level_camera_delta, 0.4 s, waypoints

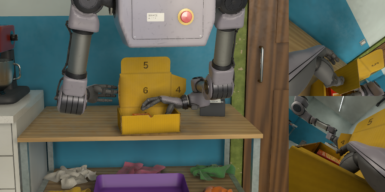R 35 438 1864, -68 72 -10, -73 -68 2, 92, tips 17 -3 126, 26 102 125, 5 104 125, -16 104 122, -39 99 105. L -131 329 1892, 99 9 15, 15 -2 -99, 49, tips 14 -16 124, 24 -80 125, 5 -81 125, -14 -80 122, -35 -81 110. Base. Camera 1309, 0 18 98, 100 1 0

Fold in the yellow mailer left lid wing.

R501506498500499502504t492479492i500502500m500500500r500500500l499503498 L530500500500500500506t501505501i500500500m500501500r500499500l500500500 B500500500
